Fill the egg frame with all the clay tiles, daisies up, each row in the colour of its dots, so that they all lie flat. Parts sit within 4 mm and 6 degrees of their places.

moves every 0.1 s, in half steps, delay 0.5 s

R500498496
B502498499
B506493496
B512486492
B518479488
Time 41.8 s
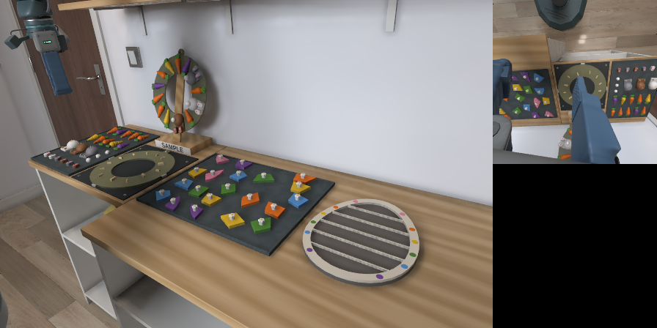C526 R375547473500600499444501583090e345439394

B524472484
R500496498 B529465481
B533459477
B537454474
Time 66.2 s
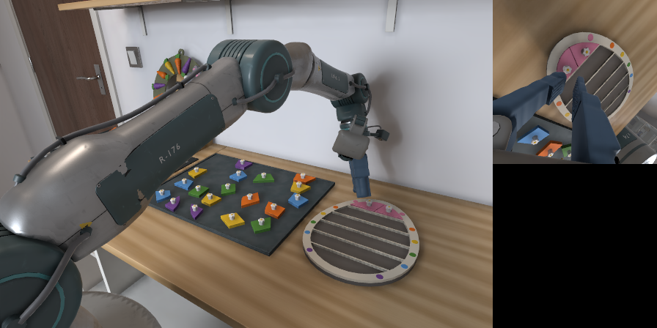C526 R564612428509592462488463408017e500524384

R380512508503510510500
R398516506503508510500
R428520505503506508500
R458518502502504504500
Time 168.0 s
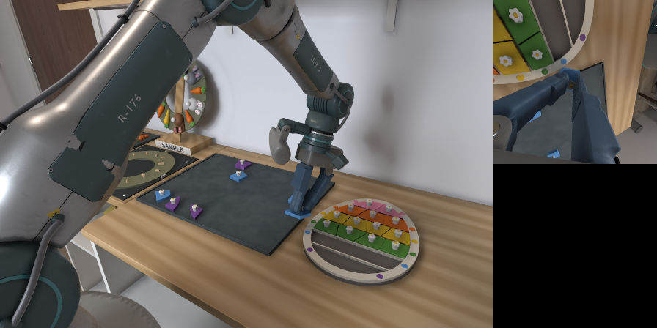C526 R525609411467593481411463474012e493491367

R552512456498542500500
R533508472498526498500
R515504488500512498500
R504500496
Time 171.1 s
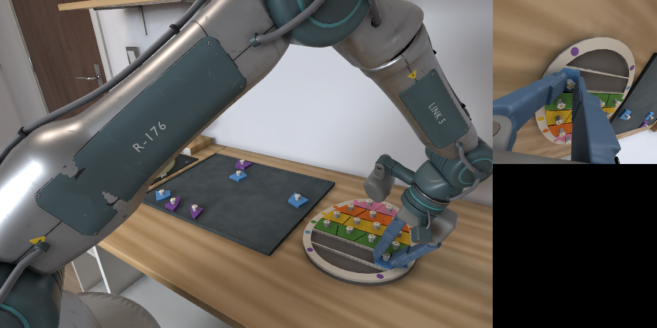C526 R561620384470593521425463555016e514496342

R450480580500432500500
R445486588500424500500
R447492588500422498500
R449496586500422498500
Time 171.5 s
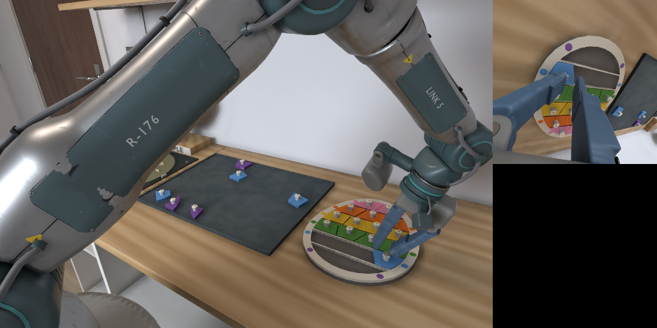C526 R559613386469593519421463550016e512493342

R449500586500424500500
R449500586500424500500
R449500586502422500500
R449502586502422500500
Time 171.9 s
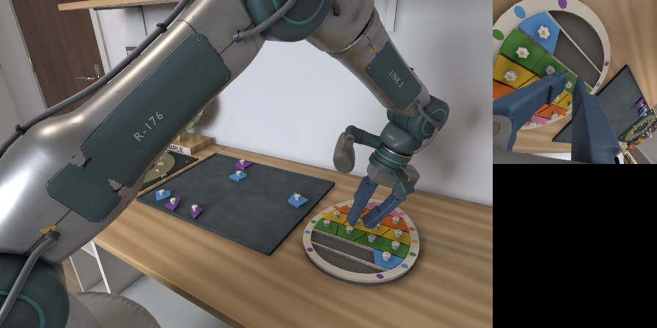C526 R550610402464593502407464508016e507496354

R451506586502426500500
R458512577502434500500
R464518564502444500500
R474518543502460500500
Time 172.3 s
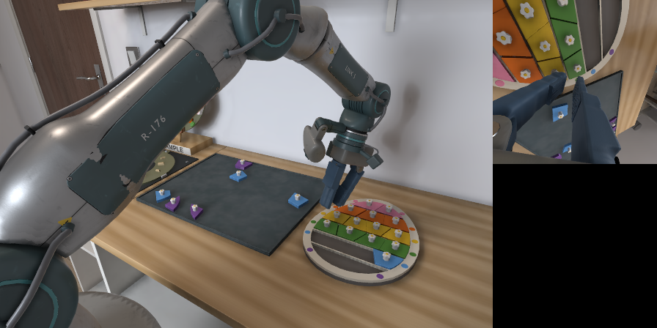C526 R539610420469593483417464458016e501503370

R485514526502476498500
R493506511502488498500
hold
hold
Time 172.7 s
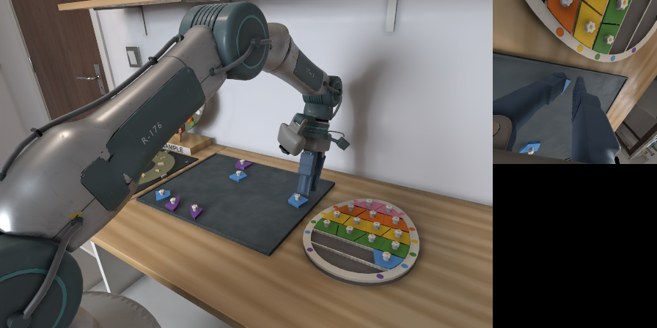C526 R530613437480593470448464422016e492511384

hold
hold
R495510494500500502500
R493522491
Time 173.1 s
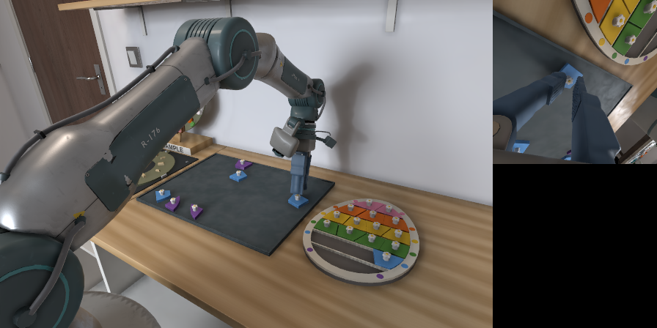C526 R527616442486594468462465414016e488516389

R495524490
R498514496
hold
R498500498500500500492
hold
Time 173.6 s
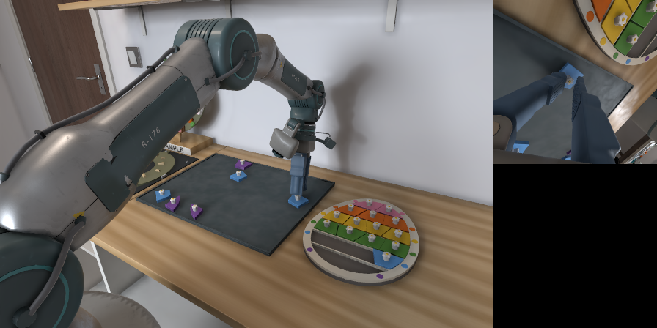C526 R527617441485594468462465414016e488516389

hold
hold
hold
hold
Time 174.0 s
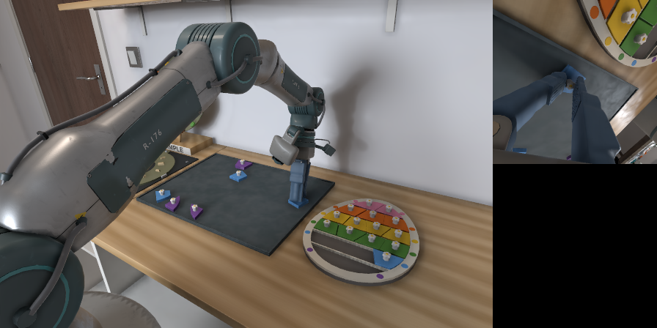C526 R526620441485594468462465414016e489518389

R498494496500500500495
R498478496500500500504
R500460496502504500500
R503458488502518500500
R507468475500534498500
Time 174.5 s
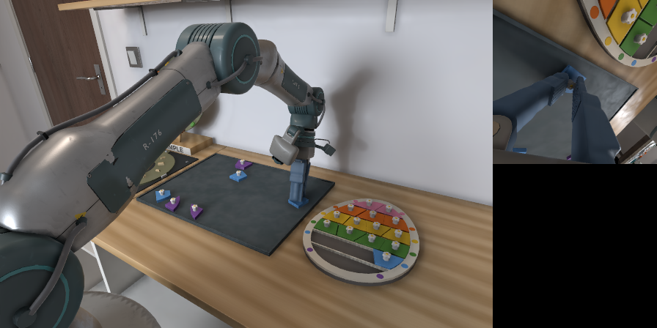C526 R526620441485594468462465415013e489518390

R516474462500556498500
R521476452502574498500
R523480445502584498500
R521484446502584498500
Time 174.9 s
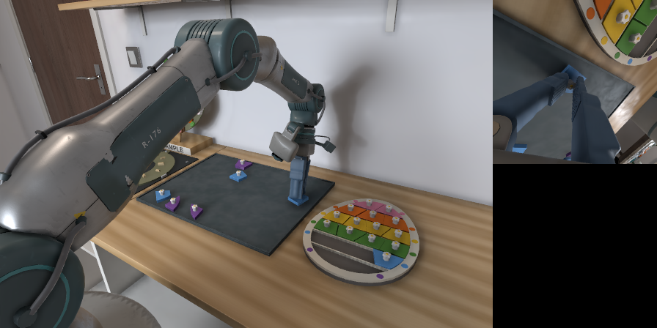C526 R526617441485594468461465415013e489515389

R523488447500584498500
R525492447500584498500
R525494447498584498500
R525494447498582498500
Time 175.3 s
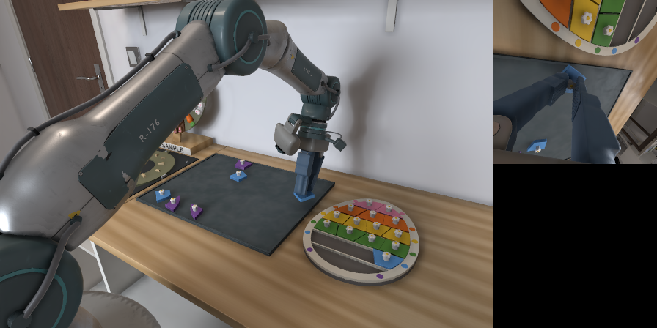C526 R530612434476594476433466434013e492508382

R525492447498582496500
R527494447498584496500
R527494447498584498500
R527496447498584500500
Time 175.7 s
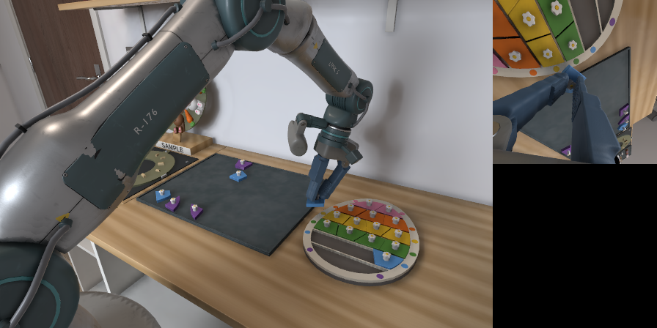C526 R535610424468595493407468484013e497499370

R528496445496584500500
R528498445496582498500
R528500445496582500500
R527504445496582500500
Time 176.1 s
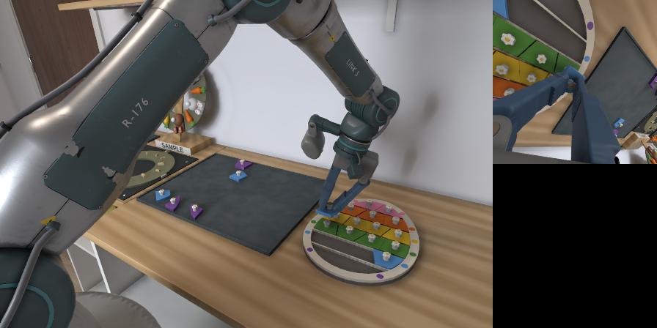C526 R540609414471595510414470540013e499490359

R525510449496574500500
R522514458498562500500
R515512470498544500500
R508508481498526500500
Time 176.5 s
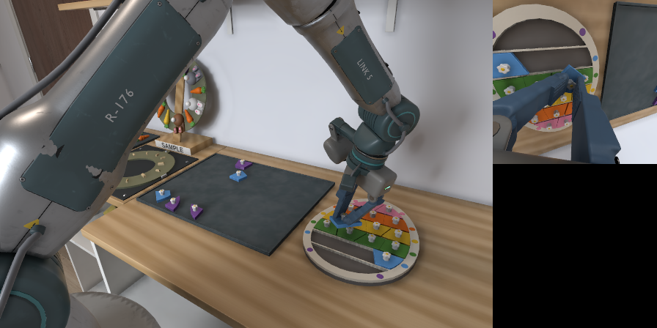C526 R546609403481596522452471583013e498483350

R503504492500512500500
R500500496
hold
hold
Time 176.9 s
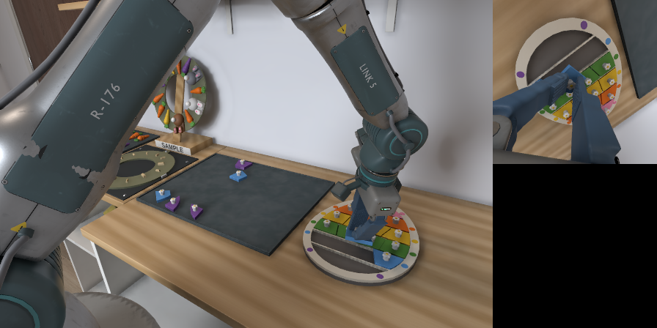C526 R552611393493596527500473596013e498480344

hold
R500510498498500498500
R500520498
R498524498
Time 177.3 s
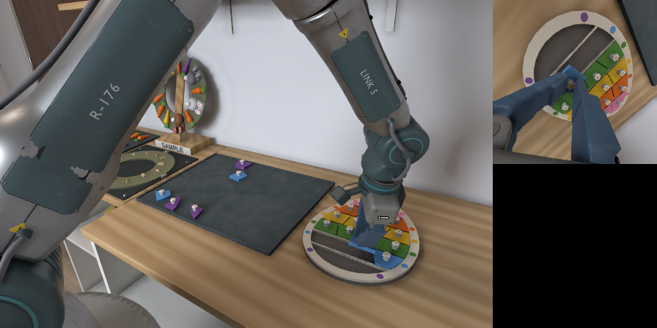C526 R553613391497596527513473596013e498480343

R498518498
R498512498
R500506498
R502502500
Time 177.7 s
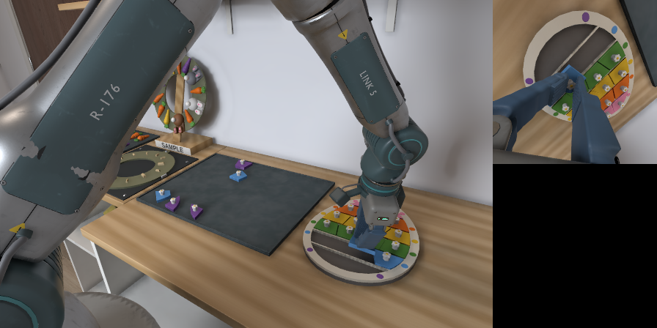C526 R553614391497596526512474596013e498480343

R504500502502500500500
R502500502511498493500
R500502500519500486500
R498502496517500486500
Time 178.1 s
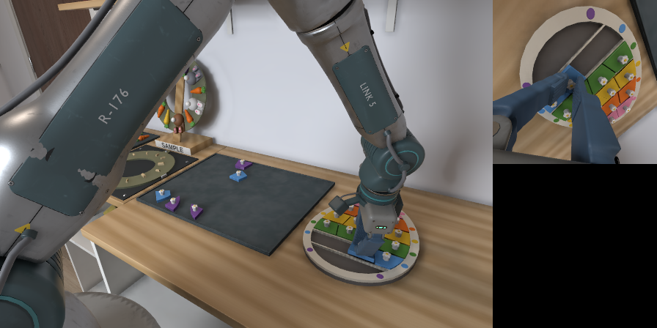C526 R553618391497596526512474596013e500483344

R498502496506500495510
R498500496500500500504
hold
hold
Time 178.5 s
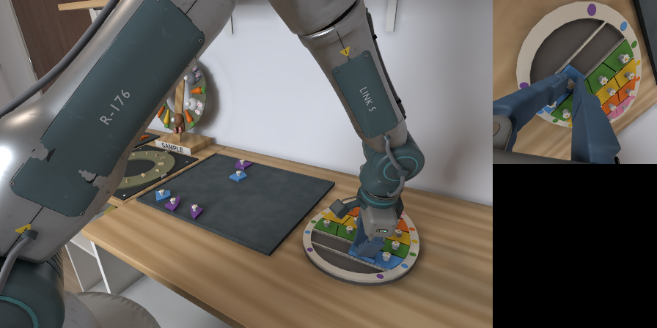C526 R554619391500595531511469595013e501483344

hold
hold
hold
R498478498
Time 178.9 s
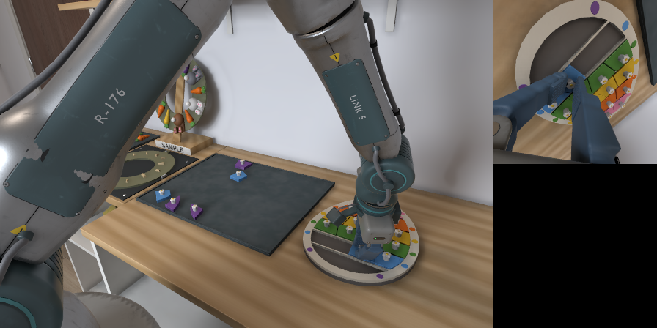C526 R554620391504593535510464593017e500482342

R494462503
R484456520500504500500
R468468545500510500500
R449476576500518500500
R434480597500522500500
R425486608500524500500
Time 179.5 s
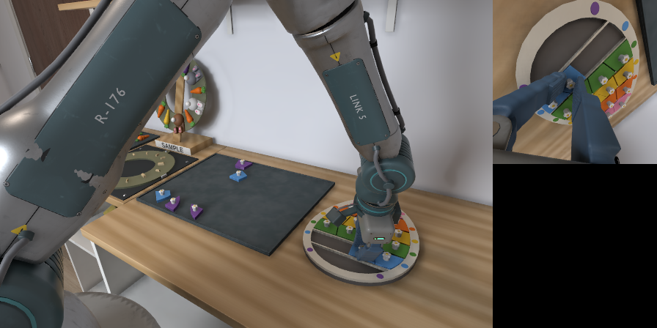C526 R553619391504594535510465593017e500481342

R425490610500526500500
R427494610500526500500
R427494608502526502500
R425496608502526502500
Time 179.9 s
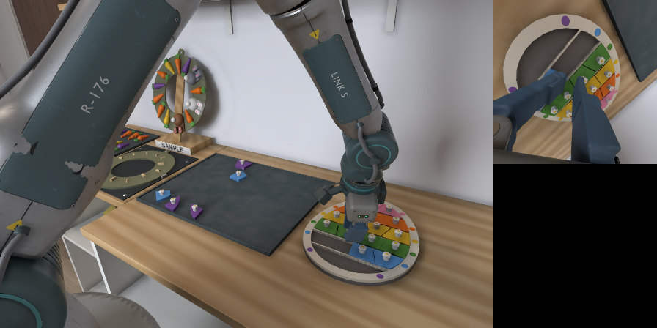C526 R548612399506594535516465592017e493477345

R425496608502528502500
R425498608500526500500
R426498606500526500500
R426500606502526500500
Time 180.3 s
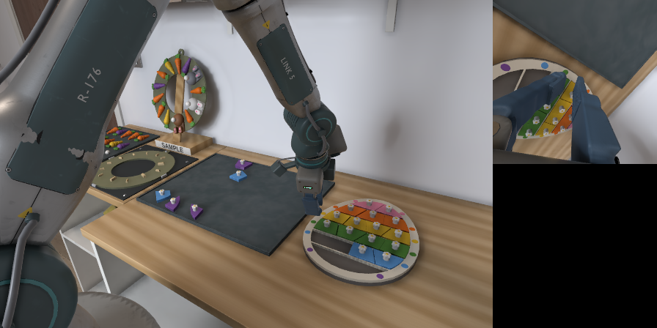C526 R531610424513594532534466588017e480477360

R426500606502528502500
R424504606502526502500
R426508604502526502500
R433514593500522500500
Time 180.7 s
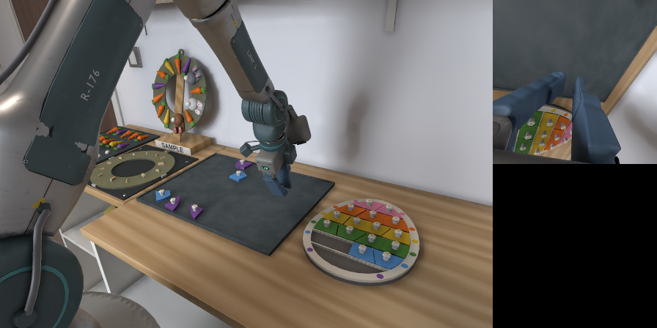C526 R517610444518594529548466581017e472479369

R446514578500520500500
R461514554502514500500
R477510531502508500500
R489504513
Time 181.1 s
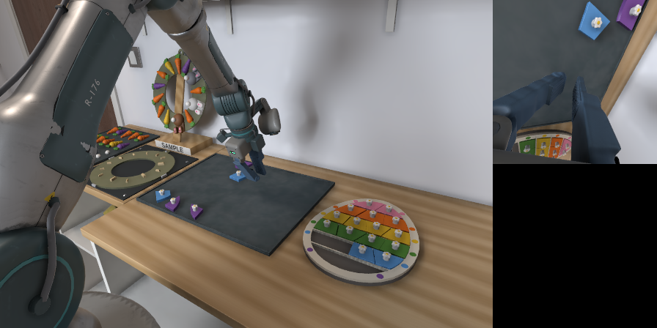C526 R502611466523594525562466571017e463487382

hold
R498498500
hold
hold
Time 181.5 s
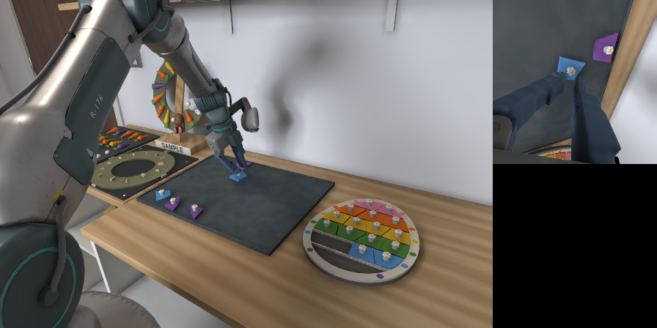C526 R491615483526594521571467562017e456498393

hold
R502508500502500502500
R506520501
R506524501
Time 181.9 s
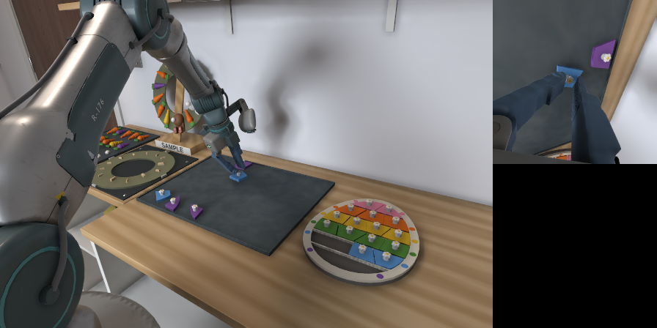C526 R489616485526594521572466561017e455500394

R500516500
R498504498
R498498496500500500492
hold
hold
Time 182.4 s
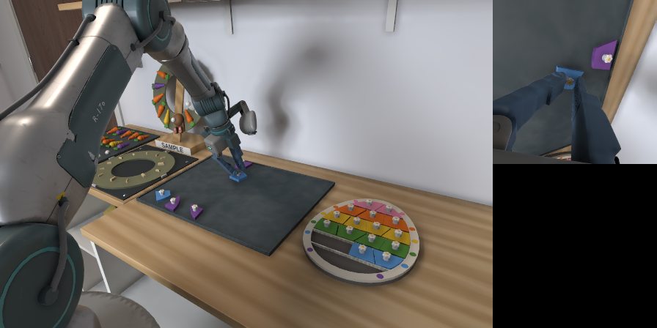C526 R490618485526594522572466560017e456502395

hold
hold
hold
R498494498
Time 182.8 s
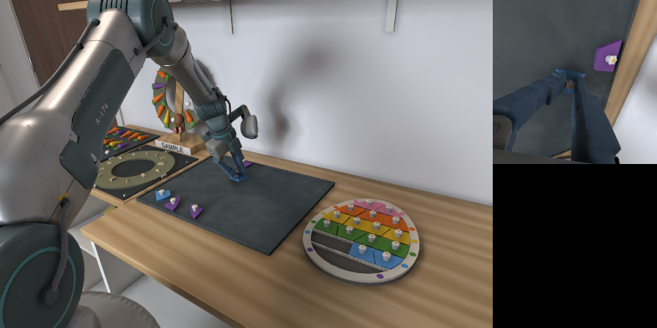C526 R490621485525594522572467561017e456503396

R498478498500500500495
R501460494502498500504
R513454474502486500500
R527464451502472500500
R541472427502458502500
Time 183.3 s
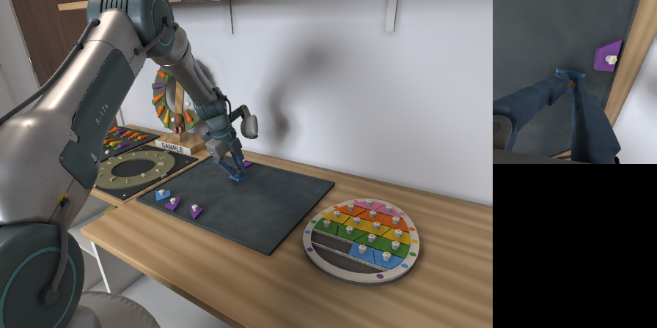C526 R490621485525594522572467561013e456503396

R549478412502450502500
R551482408502446502500
R547486411502448502500
R546490415500450502500
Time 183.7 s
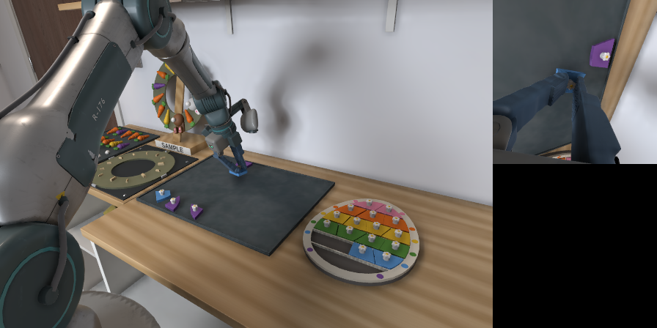C526 R491615484525594523570466563013e457498393

R546492415500448502500
R547494413500446504500
R551494406500444504500
R555494394500440504500
